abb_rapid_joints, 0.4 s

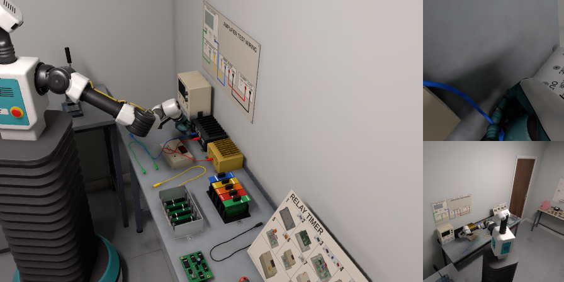R joints -21 62 89 38 -46 -30, 325 -641 27, -10 -65 -75, 81 38 -44, 0, tips 18 37 106, 19 51 107, 6 44 70, -10 41 62, -22 40 56. Torso joints 451. Base. Camera -1359 -787 1207, 81 2 -58, 4 -100 3
MoveAbsJ [-20.7,62.0,89.3,38.2,-45.9,-30.3], vmax, fine, tool0;
g_MoveTo 0.0;
Set_thumb [17.8,37.3,106.0];
Set_index [19.2,51.3,107.3];
Set_middle [6.2,43.6,69.8];
Set_ring [-9.5,41.0,62.1];
Set_little [-21.7,40.1,56.1];
Set_torso [451.3];
Set_base [0.0,0.0,0.0];

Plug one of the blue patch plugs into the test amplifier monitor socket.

MoveAbsJ [-16.7,60.7,85.2,40.5,-46.5,-35.9], vmax, fine, tool0;
Set_thumb [17.9,43.3,103.8];
Set_index [20.3,45.2,105.0];
Set_middle [6.1,43.5,69.5];
Set_ring [-9.6,41.1,61.9];
Set_little [-21.4,40.2,56.1];
Set_base [-0.1,0.1,0.0];
